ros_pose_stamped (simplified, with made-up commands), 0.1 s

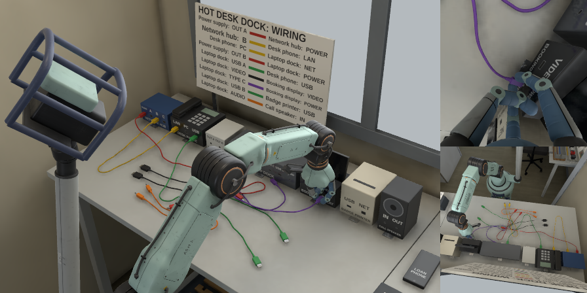R 625 -79 43, 14 3 -99, 99 -6 14, 20, tips 0 28 102, 12 4 149, -12 5 149. Base. Camera -501 -759 1179, 59 56 -58, 65 -76 -7
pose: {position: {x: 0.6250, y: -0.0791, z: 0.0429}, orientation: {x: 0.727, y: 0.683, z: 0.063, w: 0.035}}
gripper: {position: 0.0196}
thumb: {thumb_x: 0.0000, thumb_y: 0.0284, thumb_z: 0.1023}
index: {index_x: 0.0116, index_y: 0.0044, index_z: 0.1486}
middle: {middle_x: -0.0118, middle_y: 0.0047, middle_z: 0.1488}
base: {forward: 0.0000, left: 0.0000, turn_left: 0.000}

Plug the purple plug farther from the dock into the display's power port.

pose: {position: {x: 0.6272, y: -0.0797, z: 0.0439}, orientation: {x: 0.727, y: 0.683, z: 0.063, w: 0.035}}
gripper: {position: 0.0048}
thumb: {thumb_x: 0.0000, thumb_y: 0.0284, thumb_z: 0.1017}
index: {index_x: -0.0074, index_y: 0.0007, index_z: 0.1394}
middle: {middle_x: 0.0092, middle_y: 0.0024, middle_z: 0.1380}
base: {forward: 0.0000, left: 0.0001, turn_left: 0.000}
